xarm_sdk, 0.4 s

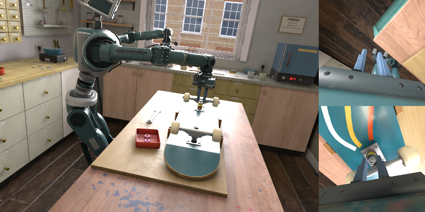R 580 -298 129, -1 0 -100, -75 66 1, 23. L 519 329 233, -1 0 -100, 5 -100 0, 26. Base. Camera 48 -1445 492, 24 91 -32, 97 -22 10
right.set_servo_cartesian([579.8, -298.0, 128.9, 179.5, -0.3, -131.2])
right.set_gripper_position(176)
left.set_servo_cartesian([519.0, 329.0, 232.6, -179.9, 0.3, 2.7])
left.set_gripper_position(200)
base.move(0.0, 0.0, 0.0)

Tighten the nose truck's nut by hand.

right.set_servo_cartesian([579.6, -298.1, 128.3, 179.7, 0.3, -80.3])
left.set_servo_cartesian([519.1, 328.9, 232.6, -179.9, 0.3, 2.7])
base.move(0.0, -0.1, 0.0)
